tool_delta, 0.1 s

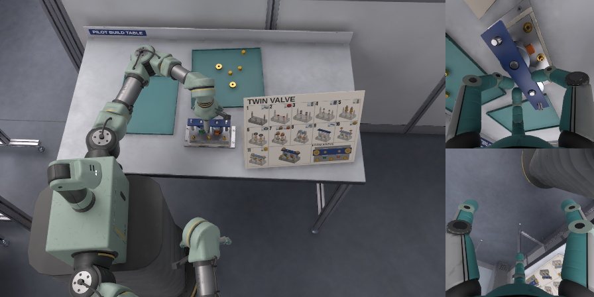R -74 1250 269, 0 100 0, -7 0 100, 142, tips 0 -82 147, 71 41 147, -71 41 147. L -81 1344 803, 2 100 6, -4 6 -100, 25, tips 0 29 133, 11 -12 129, -11 -12 130. Base. Camera 1436, -2 89 45, 100 2 0

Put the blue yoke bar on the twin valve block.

R500500500 L500500501500500500485t500490496i496505497m504506496 B500500500
